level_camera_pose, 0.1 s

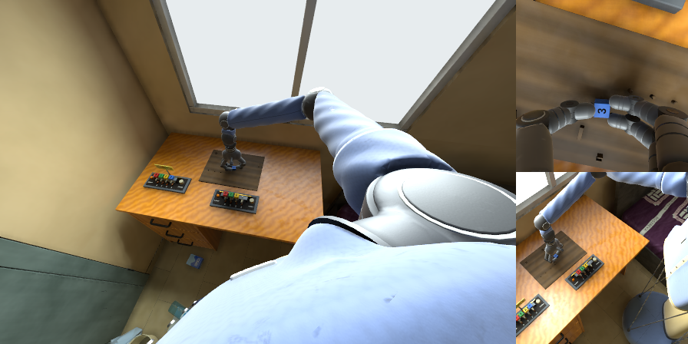R -157 883 694, -1 100 0, -100 -1 -1, 19, tips 0 -22 158, 15 20 160, -15 20 160. Base. Head -30 53. Camera 1666, 0 80 60, 100 0 0
R461721423499600500400499499019t500500500i500500500m500500500 B500500500 E500500

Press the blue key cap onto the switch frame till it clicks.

R463717418499600500401499485004t500505498i500496498m500496498
